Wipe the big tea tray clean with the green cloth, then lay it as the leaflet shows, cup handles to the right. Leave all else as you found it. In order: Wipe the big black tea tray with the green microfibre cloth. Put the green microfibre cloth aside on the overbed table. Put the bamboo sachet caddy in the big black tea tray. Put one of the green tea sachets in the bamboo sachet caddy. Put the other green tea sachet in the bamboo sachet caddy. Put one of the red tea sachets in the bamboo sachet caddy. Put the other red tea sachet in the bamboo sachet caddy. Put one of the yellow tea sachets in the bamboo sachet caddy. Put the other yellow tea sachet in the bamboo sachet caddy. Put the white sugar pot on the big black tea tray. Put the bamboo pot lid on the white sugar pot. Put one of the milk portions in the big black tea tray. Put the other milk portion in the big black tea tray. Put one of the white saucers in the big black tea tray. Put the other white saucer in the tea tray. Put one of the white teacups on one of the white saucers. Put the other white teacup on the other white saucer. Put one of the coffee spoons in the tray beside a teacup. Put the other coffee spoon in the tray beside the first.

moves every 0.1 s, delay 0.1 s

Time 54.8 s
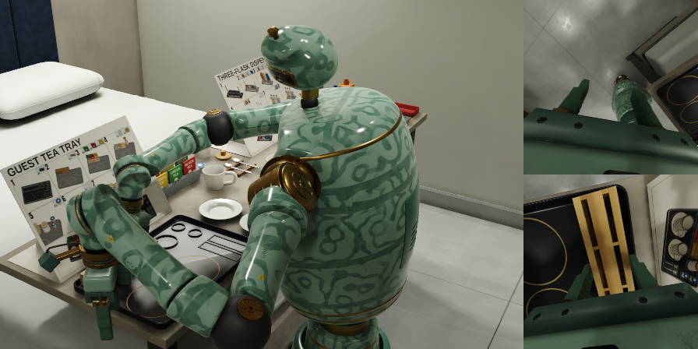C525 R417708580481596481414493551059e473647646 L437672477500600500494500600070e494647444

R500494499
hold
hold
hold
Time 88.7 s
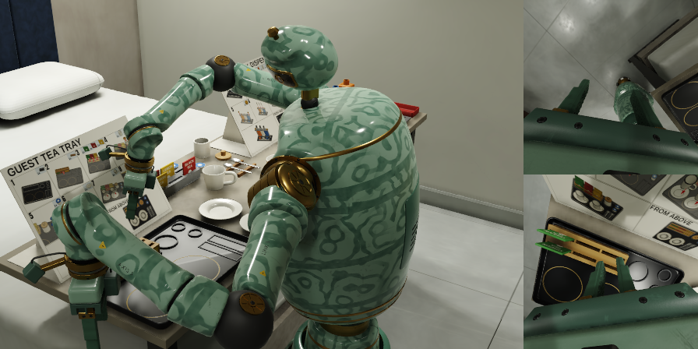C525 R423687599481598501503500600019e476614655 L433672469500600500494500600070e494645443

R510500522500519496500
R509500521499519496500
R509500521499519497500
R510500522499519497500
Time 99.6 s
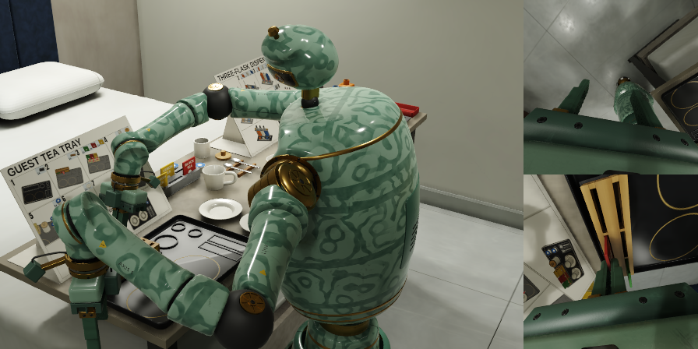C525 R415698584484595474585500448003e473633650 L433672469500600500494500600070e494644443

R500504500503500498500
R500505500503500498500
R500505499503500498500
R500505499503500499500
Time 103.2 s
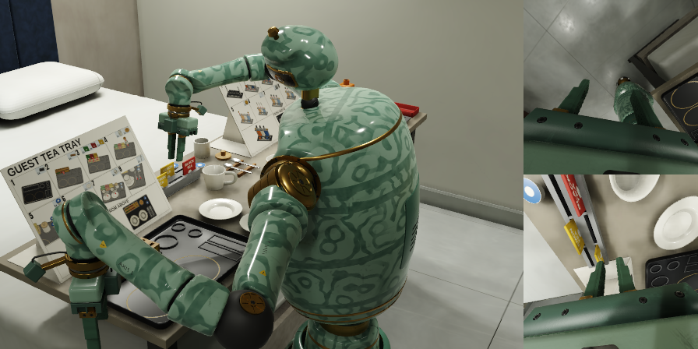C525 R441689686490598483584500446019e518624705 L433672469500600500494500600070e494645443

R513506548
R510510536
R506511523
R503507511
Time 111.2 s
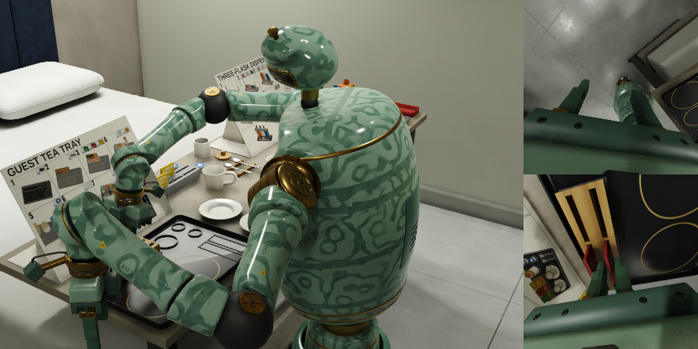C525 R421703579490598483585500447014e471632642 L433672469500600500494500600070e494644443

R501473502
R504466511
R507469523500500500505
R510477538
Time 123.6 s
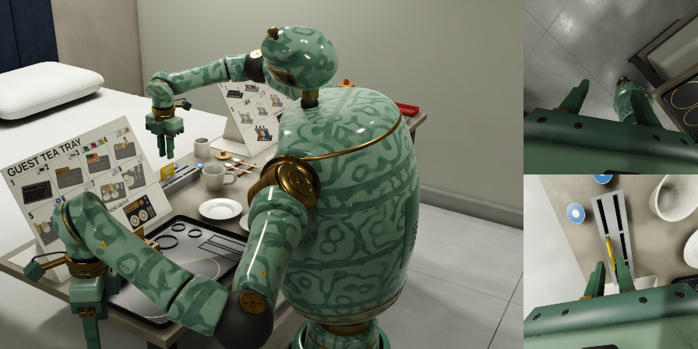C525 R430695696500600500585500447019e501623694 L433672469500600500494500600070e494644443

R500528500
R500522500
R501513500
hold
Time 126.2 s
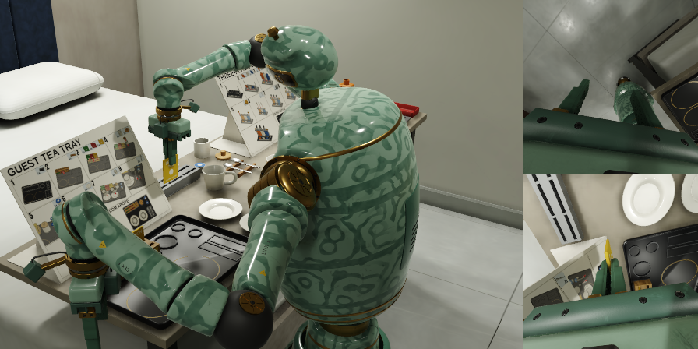C525 R440678647497600496585500447003e499609689 L433672470500600500494500600070e494644443

R499499443498499501500e476499475
R495499444497499501500e475498471
R492499444497500501500
R487500444497500502500
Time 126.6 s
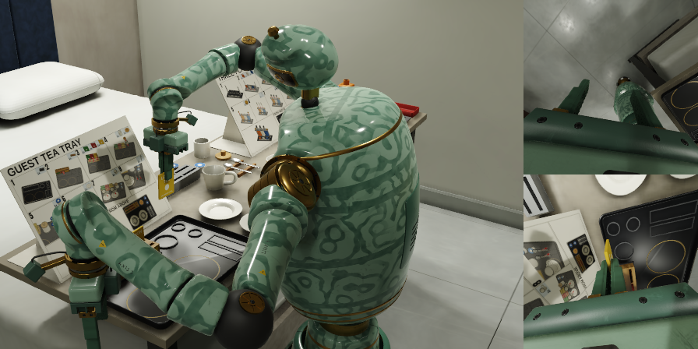C525 R440678623496600494585500447003e488609676 L433672469500600500494500600070e494644443

R484500446
R483505449498500502500
R484513454498500502500
R489523469
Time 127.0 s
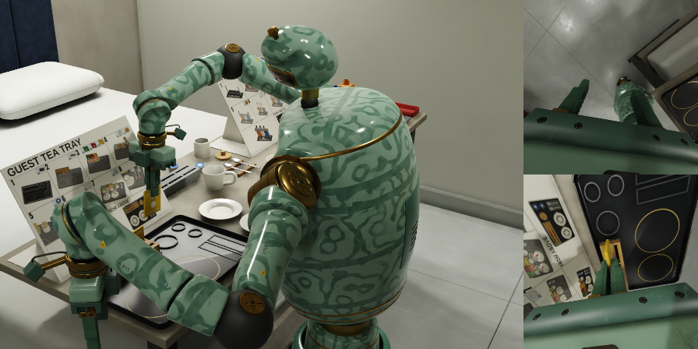C525 R433680600495599491585500447003e478612660 L433672469500600500494500600070e494644443

R494530485
R498530496
R499525500
R500514500
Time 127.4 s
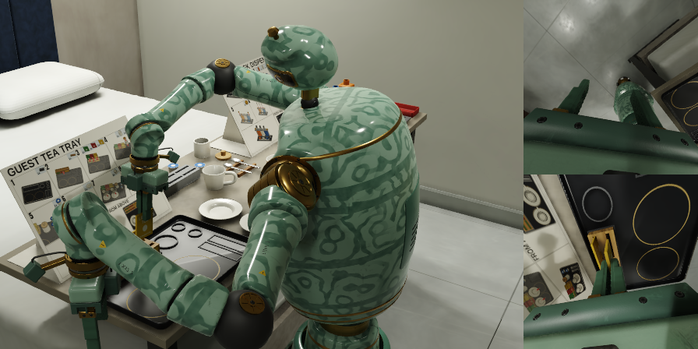C525 R431691594494599490585500447003e476620656 L433672470500600500494500600070e494644443

hold
hold
hold
R500500500
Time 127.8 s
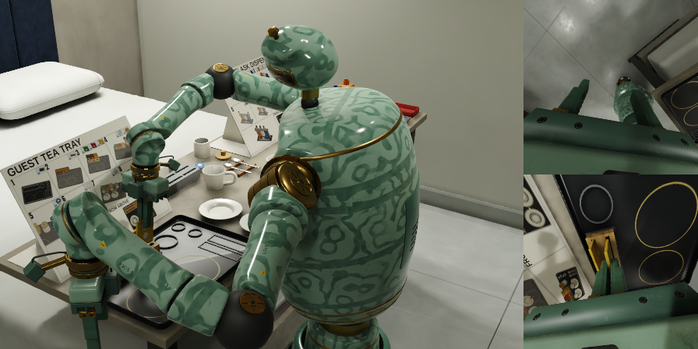C525 R431694594494599490585500447003e475621656 L433672469500600500494500600070e494644443

R500502500499500500500
R500504500
R500505500
R500506500
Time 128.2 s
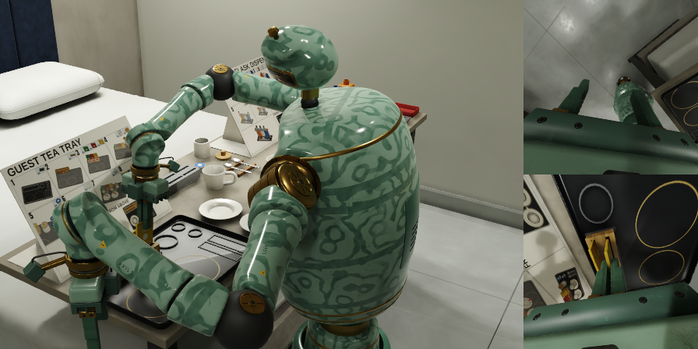C525 R431695594494599489585500447003e475622657 L433672469500600500494500600070e494644443

R501505501
R502504502
R502504502
R501504501
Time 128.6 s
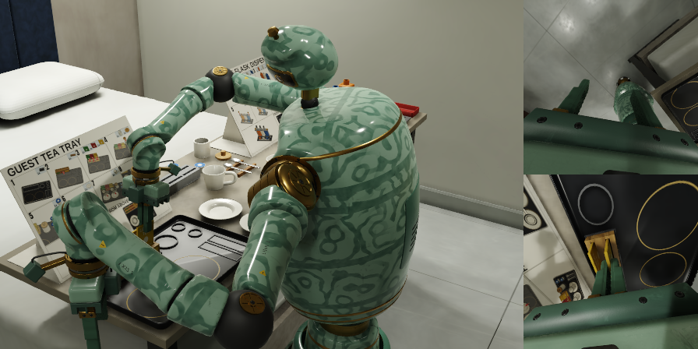C525 R431697595494599489585500447003e475623657 L433672469500600500494500600070e494644443

R500504500501500500500
R499505499502500499500
R500505499503500498500
R500505498503500498500
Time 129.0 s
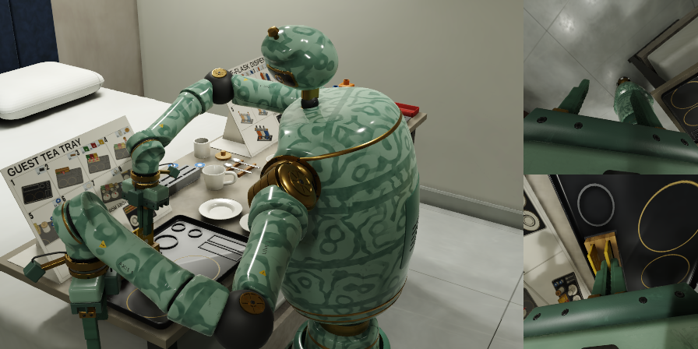C525 R431700594495600492585500447003e474624655 L433672469500600500494500600070e494644443

R500504499503500499500
R500504499503500499500
R499504499503500499500
R500505499502500498500
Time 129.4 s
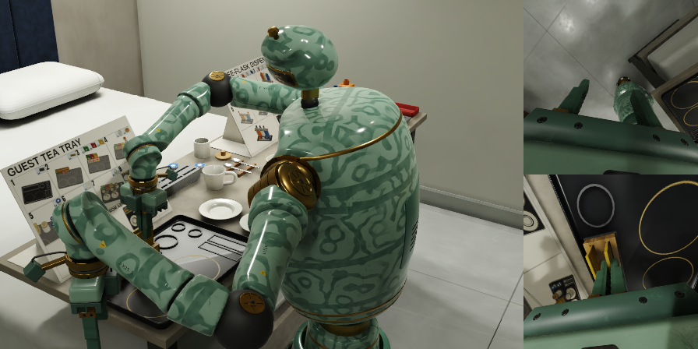C525 R430702594497600496585500447003e473625651 L433672469500600500494500600070e494644443

R500505498502500498500
R500505499503500498511
hold
hold
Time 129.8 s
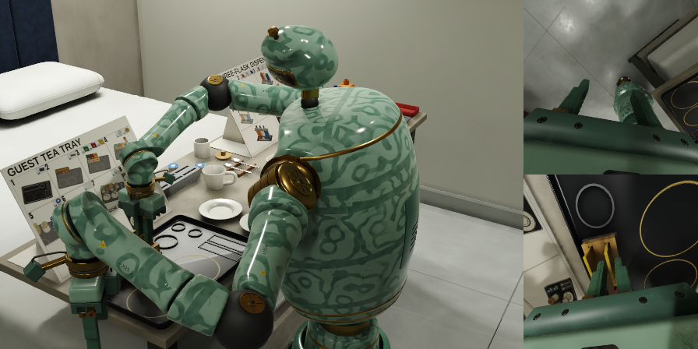C525 R430704593500600500585500447014e473626648 L433672469500600500494500600070e494644443

R500499500
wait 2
R500486500
R501472501
R502463508500499500500
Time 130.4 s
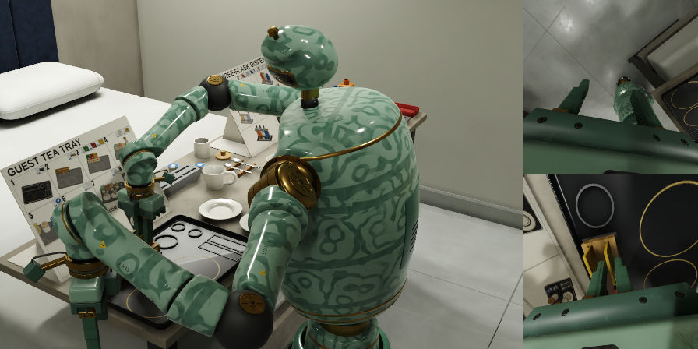C525 R430700593500600500585500447014e473622648 L433672469500600500494500600070e494644443

R504463518501497499540
R505470534502495498540
R507480547503494498540
R509490555503493498530
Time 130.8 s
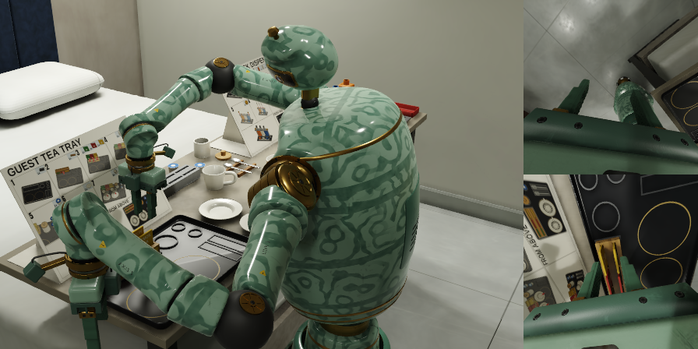C525 R431686603501600501588500452057e478613658 L433672469500600500494500600070e494644443

R509496557503492498500
R509500558504492498500
R509502558504492498500
R509502557504492498500
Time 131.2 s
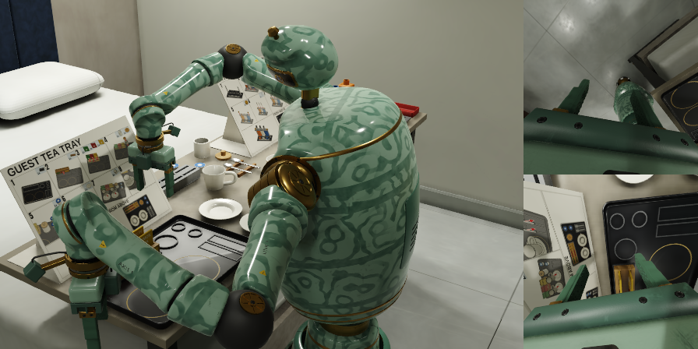C525 R435685627502600506592500462078e486610673 L433672469500600500494500600070e494644443

R509502558504492498500
R509502558504492498500
R509502557504493499500e522495523
R508502557504493499500e522495520
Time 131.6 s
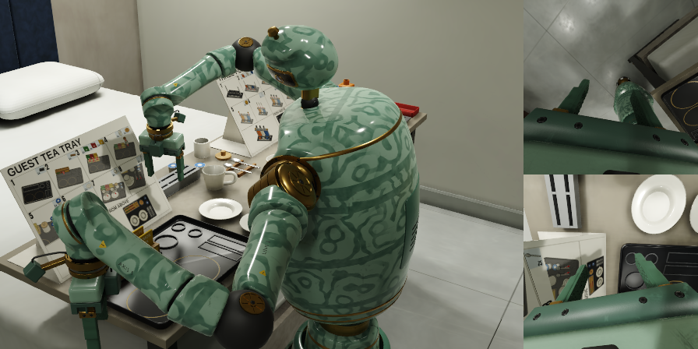C525 R438686652503599511596500473078e495608685 L433672469500600500494500600070e494644443

R508502557504492499500
R508501557504492499500
R508501557504493499500e521505519
R508501557504493499500e521509519
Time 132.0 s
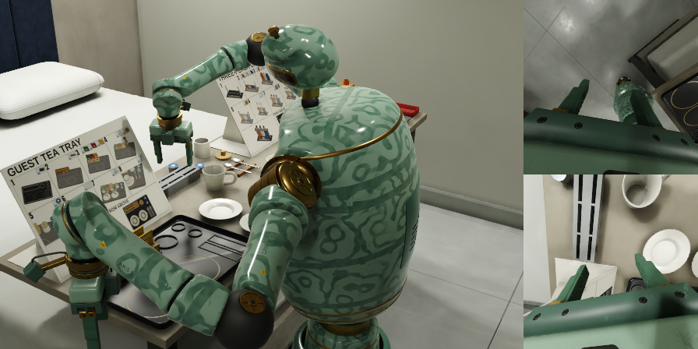C525 R441687676503599516599500484078e505609693 L433672469500600500494500600070e494644443

R508502556504492500500e521511519
R508502557505492500500e522512516
R508502557505492500500e519511514
R508501556504493500500e518514513
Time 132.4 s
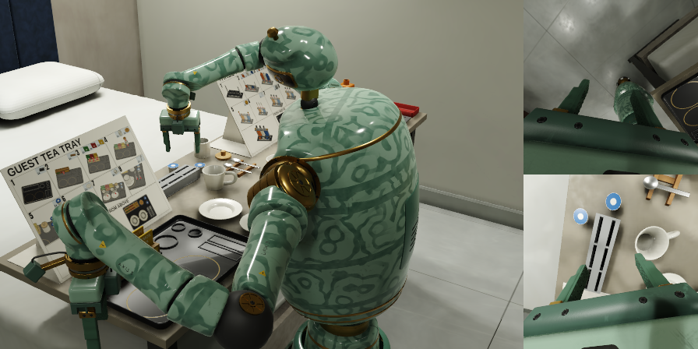C525 R444688700501597522600500496078e513614700 L433672470500600500494500600070e494644443

R508501556504493500500
R508502557504492500500
R507502557504492500500
R507502556504492501500
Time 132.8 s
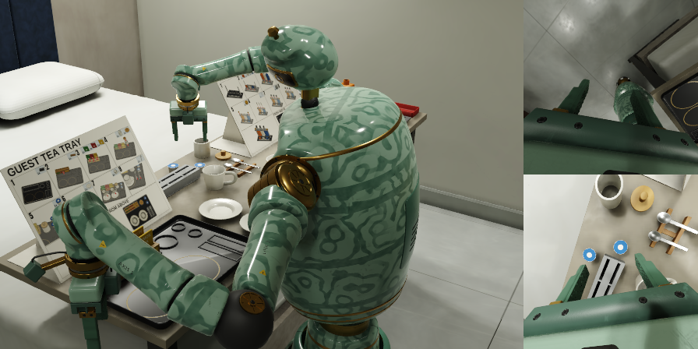C525 R447689724498596527600500508078e519618704 L433672470500600500494500600070e494644443

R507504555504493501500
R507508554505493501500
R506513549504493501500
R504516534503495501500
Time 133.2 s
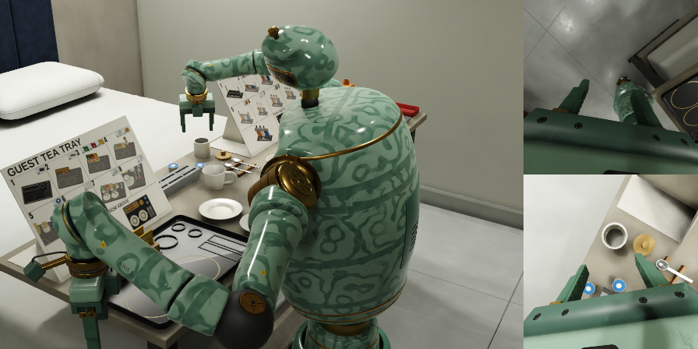C525 R450692748495595531598500518078e519624705 L433672470500600500494500600070e494644443

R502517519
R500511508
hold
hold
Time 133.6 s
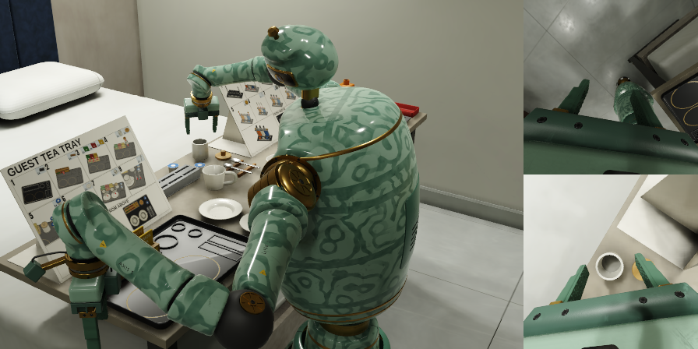C525 R451697756493594533598500521078e518628705 L433672470500600500494500600070e494644443

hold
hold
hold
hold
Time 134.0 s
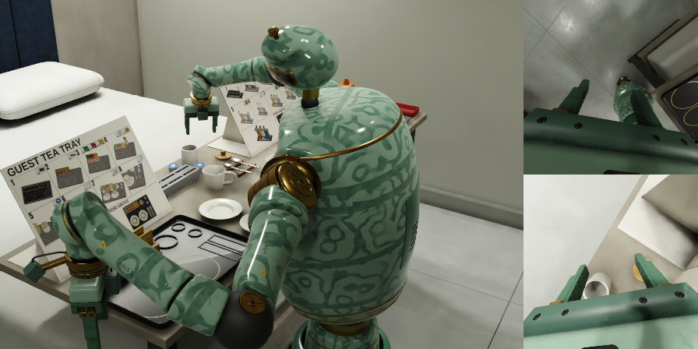C525 R451697755493594533598500521078e518628705 L433672470500600500494500600070e494644443

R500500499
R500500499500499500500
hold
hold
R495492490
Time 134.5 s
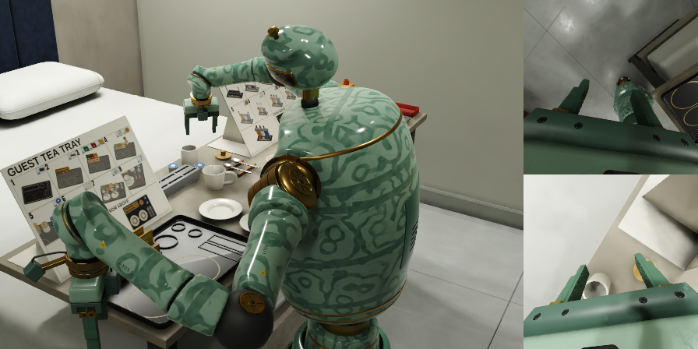C525 R451697755493594533598500522078e518628705 L433672470500600500494500600070e494644443

R488486479
R482490469
R481500466
R485508475
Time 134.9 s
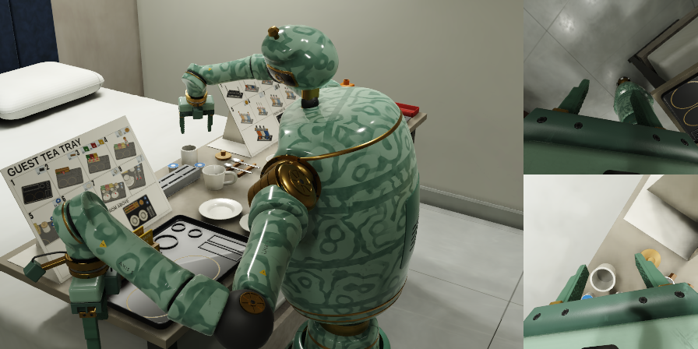C525 R446694745492594533598500522078e516625704 L433672469500600500494500600070e494644443

R491512485
R497509494
hold
hold
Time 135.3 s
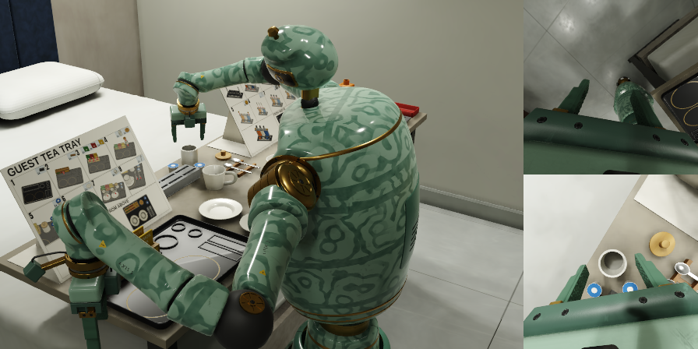C525 R442698740493594533598500522078e513626703 L433672470500600500494500600070e494644443

hold
R500509500
R500518499
R500522499
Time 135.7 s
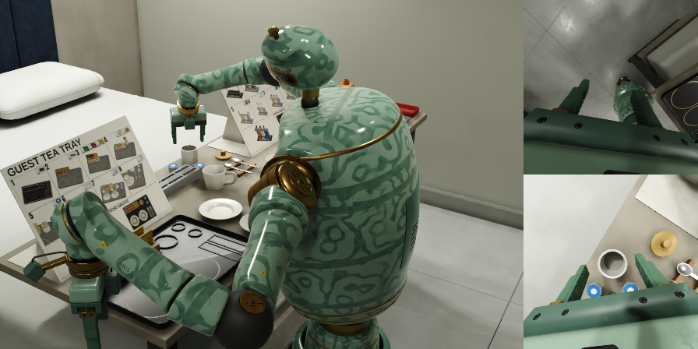C525 R442702740493594533598500522078e513628702 L433672469500600500494500600070e494644443

R500520500
R501518500
R501514500
R501508500
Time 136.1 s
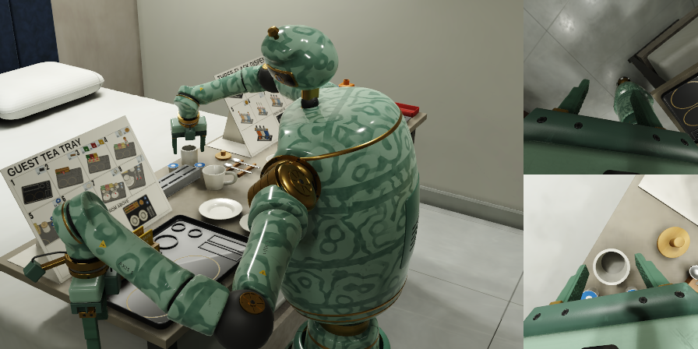C525 R442710740493594533598500522078e511632702 L433672470500600500494500600070e494644443

hold
hold
R500499500501500500468
hold
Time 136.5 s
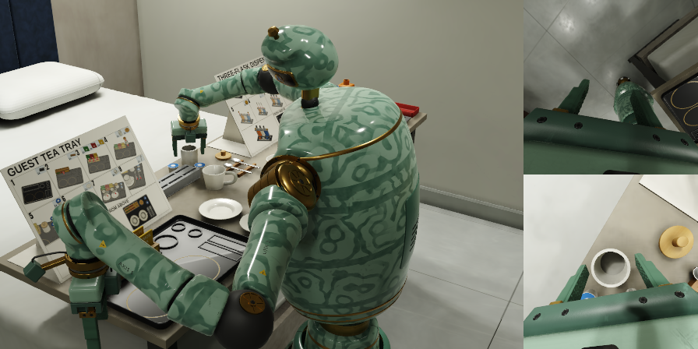C525 R442710740493594534598500522066e511633702 L433672469500600500494500600070e494644443

R500500500500500500500
hold
hold
hold
R500484497
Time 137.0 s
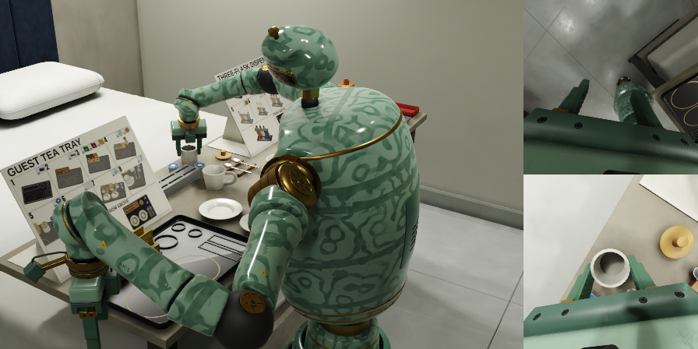C525 R442710740493594534598500522055e511633702 L433672469500600500494500600070e494644443

R500469492e506478502
R500463478
R500467463 L501500499
R499476452
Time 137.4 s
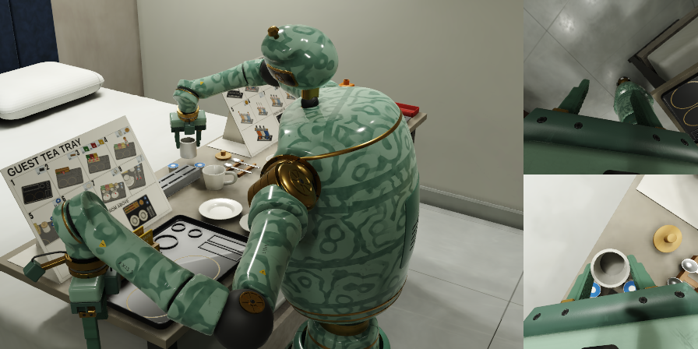C525 R442699733492594534598500522055e515623703 L433672469500600500494500600070e495644443

R499485447
R499492445
R499496444
R498498443
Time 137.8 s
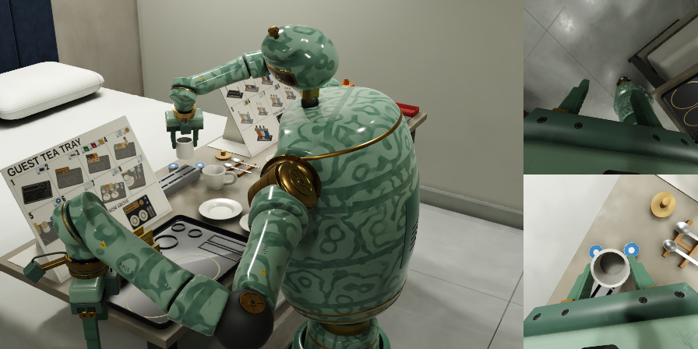C525 R442693711492594534598500522055e513618701 L433672469500600500494500600070e495644443

R498498443
R498498443e481490486
R499498443e479491484
R499498443
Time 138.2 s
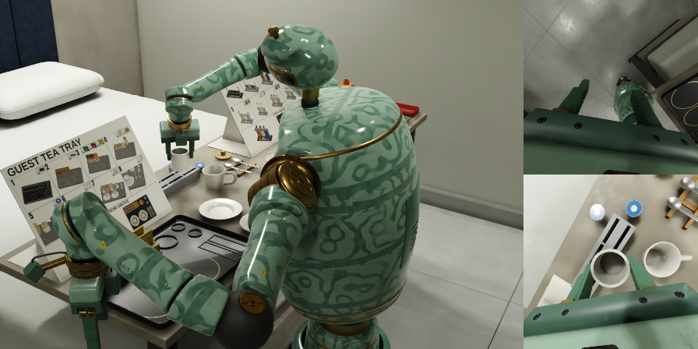C525 R441692687492594534598500522055e506614696 L433672469500600500494500600070e494644443

R499498443
R499498444
R499498444
R498498444
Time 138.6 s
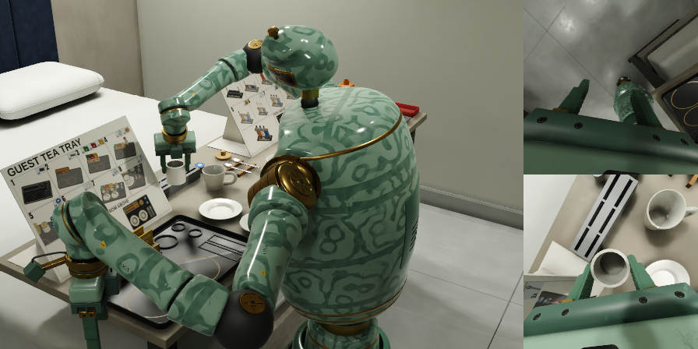C525 R441692663493594534598500522055e495613686 L433672469500600500494500600070e494644443

R499498444
R499498445
R499499445499500501500
R499503445
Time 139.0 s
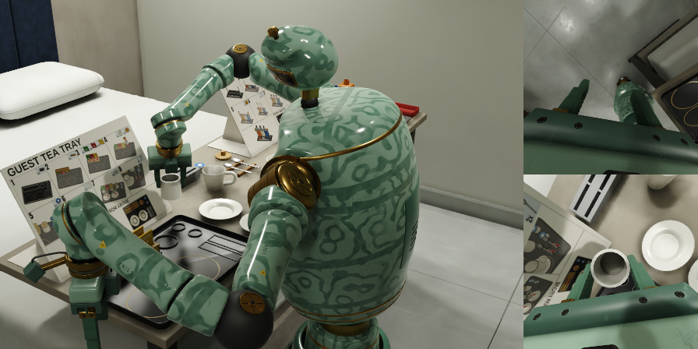C525 R440691640493594534598500522055e484614673 L433672469500600500494500600070e494644443

R500508446
R499516451500500500500
R499524459
R499527475
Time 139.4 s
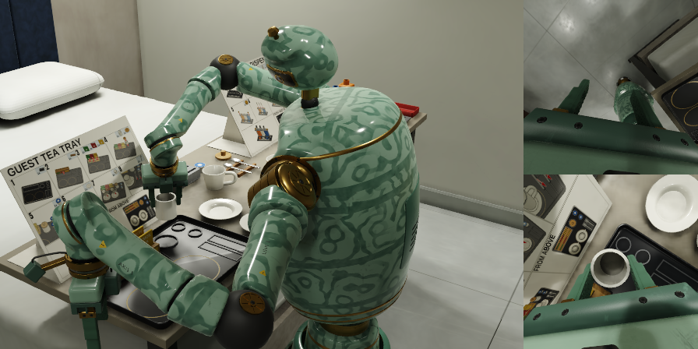C525 R440696618493594534598500522055e476620657 L433672469500600500494500600070e494644443

R500523489
R500513498
hold
R501500500
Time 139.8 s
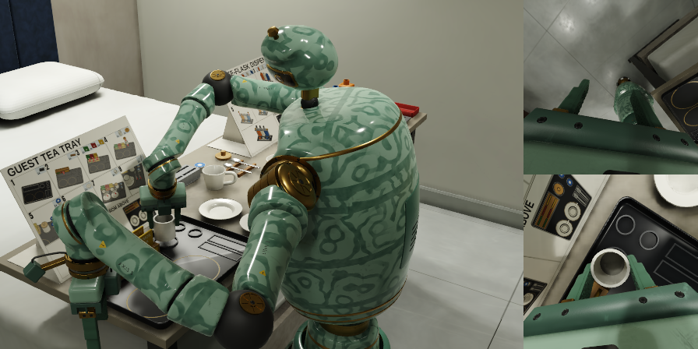C525 R439704613493594533598500522055e474624654 L433672469500600500494500600070e494644443

hold
hold
R500502500
R501504500
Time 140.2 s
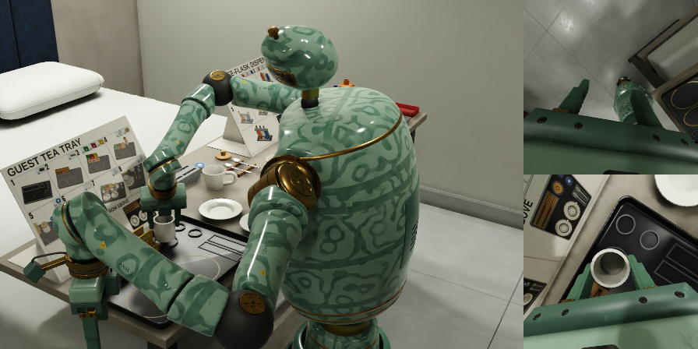C525 R440704613493594533598500522055e474625654 L433672469500600500494500600070e494644443

R501505500
R501505500
R500504500
R500504500
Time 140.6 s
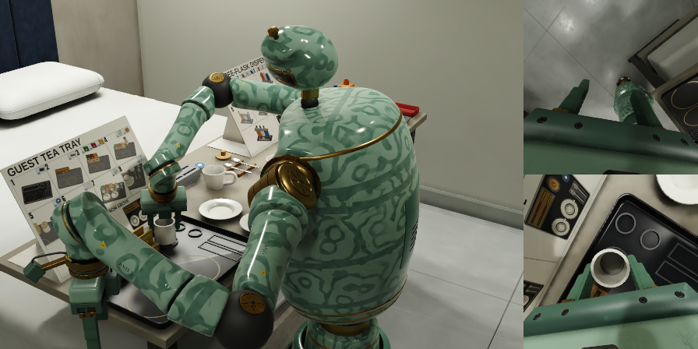C525 R440707613493594533598500522055e474626654 L433672469500600500494500600070e494644443

R500505500
R501505500
hold
R501500500500500500513
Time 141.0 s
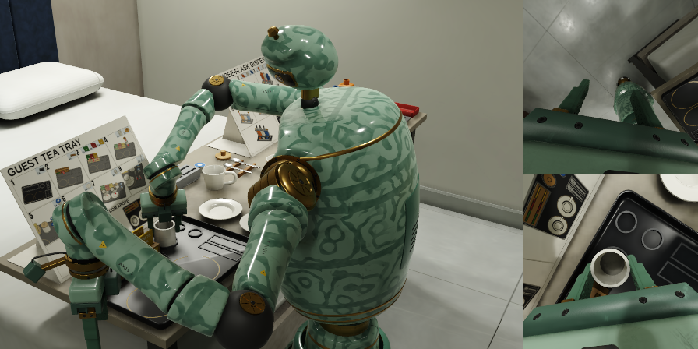C525 R440709613493594534598500522055e474628654 L433672469500600500494500600070e494644443

hold
hold
R500500500
hold
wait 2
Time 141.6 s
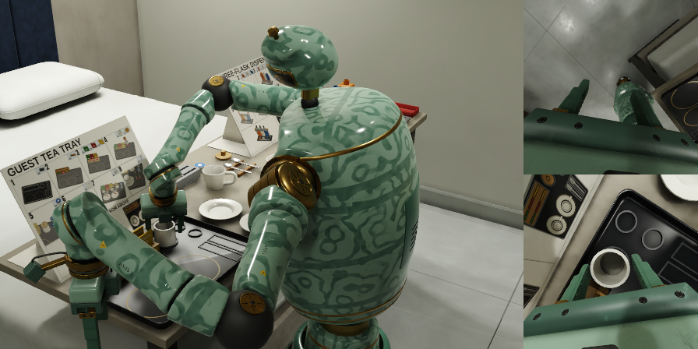C525 R440709613493594533598500522068e474628653 L433672469500600500494500600070e494644443

R501486500
R501472501
R502463506
R504463514501499500470
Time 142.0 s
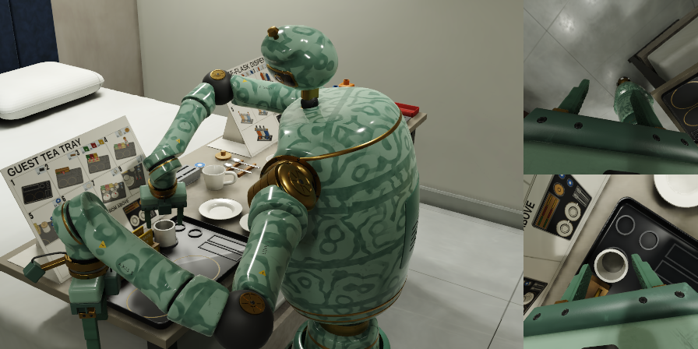C525 R440700614492594533598500522068e475621655 L433672469500600500494500600070e494644443

R506466529502498500500
R510472543502497500500
R512478551503496500500e526474539
R513482554503496501500
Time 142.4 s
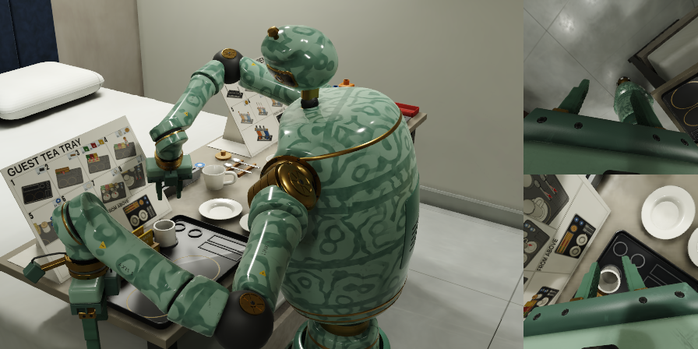C525 R443687630490593536596500527038e483610669 L433672469500600500494500600070e494645443

R513484554503496501500
R513485555503496500500
R513485555503496500500
R512486556504495500500
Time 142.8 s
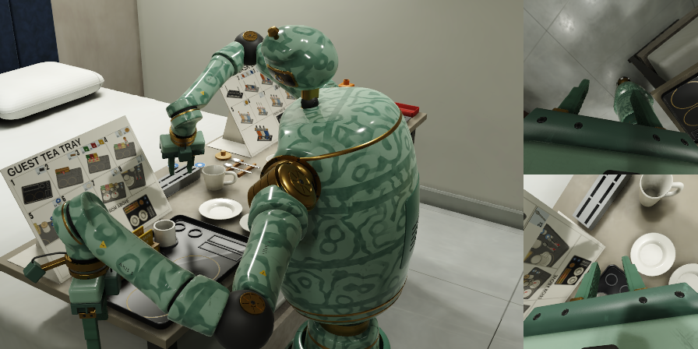C525 R448681653486591538595501533038e498604685 L433672469500600500494500600070e495645443

R512486556504495501500
R513486555503496501500
R513486556503496500500
R512486556504496501500
